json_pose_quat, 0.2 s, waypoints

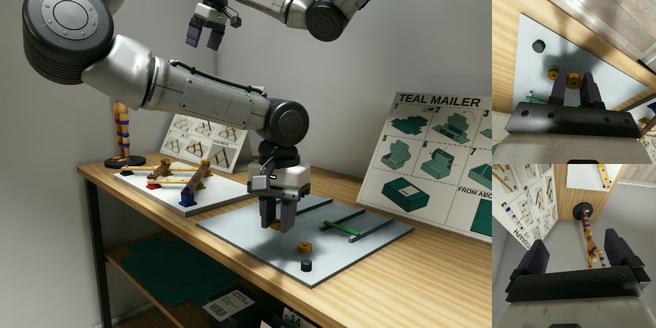R 494 237 396, 15 35 -93, -85 53 6, 94. L -85 73 72, 0 0 -100, 54 84 0, 26. Camera -702 146 336, 97 -3 -25, -3 -100 -1
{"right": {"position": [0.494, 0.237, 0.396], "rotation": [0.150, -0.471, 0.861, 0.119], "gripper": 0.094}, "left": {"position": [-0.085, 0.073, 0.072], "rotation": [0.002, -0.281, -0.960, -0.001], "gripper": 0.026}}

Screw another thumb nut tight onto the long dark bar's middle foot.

{"left": {"position": [-0.051, 0.089, 0.090], "rotation": [0.002, -0.174, -0.985, -0.001], "gripper": 0.000}}
